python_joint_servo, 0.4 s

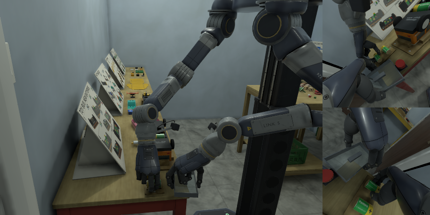R joints -31 50 -47 27 58 -51 -51, 429 201 26, 0 -17 -98, -3 98 -17, 21, tips 15 28 124, 24 64 125, 6 64 125, -10 40 63, -21 39 57. L joints -55 -44 34 108 14 -35 17, 324 243 46, 0 0 -100, -98 18 0, 68, tips 15 -6 124, 23 -89 125, 7 -89 126, -10 -43 56, -22 -42 51. Torso joints 720. Base. Camera 496 844 530, -13 -93 -34, -99 13 2
right.servo_j([-0.541, 0.869, -0.817, 0.473, 1.020, -0.894, -0.894])
right.gripper.move(0.021)
right.move_thumb(0.015, 0.028, 0.124)
right.move_index(0.024, 0.064, 0.125)
right.move_middle(0.006, 0.064, 0.125)
right.move_ring(-0.010, 0.040, 0.063)
right.move_little(-0.021, 0.039, 0.057)
left.servo_j([-0.962, -0.768, 0.602, 1.878, 0.241, -0.608, 0.297])
left.gripper.move(0.068)
left.move_thumb(0.015, -0.006, 0.124)
left.move_index(0.023, -0.089, 0.125)
left.move_middle(0.007, -0.089, 0.126)
left.move_ring(-0.010, -0.043, 0.056)
left.move_little(-0.022, -0.042, 0.051)
torso.move(0.720)
base.move(0.000, 0.000, 0.000)

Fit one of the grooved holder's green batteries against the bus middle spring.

right.servo_j([-0.478, 0.869, -0.876, 0.603, 1.000, -0.959, -0.806])
right.gripper.move(0.006)
right.move_thumb(0.017, 0.044, 0.119)
right.move_index(0.023, 0.056, 0.123)
right.move_middle(0.006, 0.055, 0.122)
right.move_ring(-0.010, 0.040, 0.059)
right.move_little(-0.021, 0.039, 0.054)
left.servo_j([-0.962, -0.770, 0.603, 1.883, 0.243, -0.611, 0.297])
left.gripper.move(0.053)
left.move_thumb(0.018, -0.054, 0.112)
left.move_index(0.022, -0.064, 0.122)
left.move_middle(0.006, -0.064, 0.121)
left.move_ring(-0.011, -0.042, 0.056)
torso.move(0.719)
